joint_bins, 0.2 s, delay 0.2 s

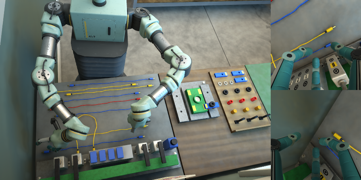R joints 89 8 -105 50 110 -131 -8, 653 -243 99, 8 -70 -71, -9 70 -71, 38, tips 0 -47 146, 15 9 147, -15 9 147. L joints 102 30 -108 83 131 -98 -3, 568 193 121, -1 3 -100, -13 99 4, 38, tips 0 47 147, 15 -9 147, -15 -9 146. Torso joints 371. Base. Camera 841 43 1134, -42 14 -90, 5 99 13

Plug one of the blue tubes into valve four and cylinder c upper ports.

126 135 142 121 130 143 106 70 128 128 128 128 128 128 128 128 128 123 125 129 118 125 129 121 69 128 128 128 128 128 128 128 128 128 128 128 128 128
